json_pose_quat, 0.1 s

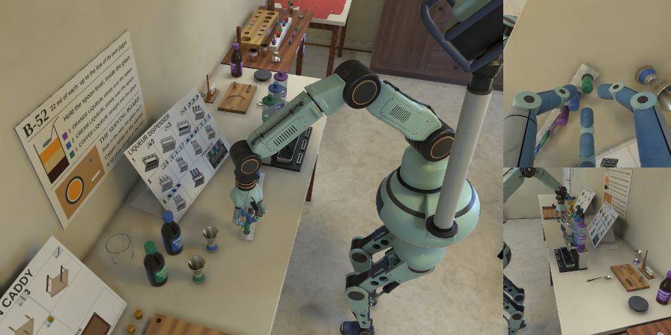R 483 319 97, -1 0 -100, 99 17 -1, 29, tips 0 -23 147, 20 11 146, -20 11 146. Base. Camera 242 1126 1094, 20 -71 -68, -96 -27 0
{"arm": {"position": [0.483, 0.319, 0.097], "rotation": [0.002, -0.645, -0.765, 0.004], "gripper": 0.029, "thumb": [0.000, -0.023, 0.147], "index": [0.020, 0.011, 0.146], "middle": [-0.020, 0.011, 0.146]}, "base": [0.000, 0.000, 0.000]}

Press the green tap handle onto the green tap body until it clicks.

{"arm": {"position": [0.483, 0.319, 0.070], "rotation": [0.001, -0.645, -0.764, 0.004], "gripper": 0.030, "thumb": [0.000, -0.022, 0.146], "index": [0.020, 0.011, 0.147], "middle": [-0.020, 0.012, 0.147]}}
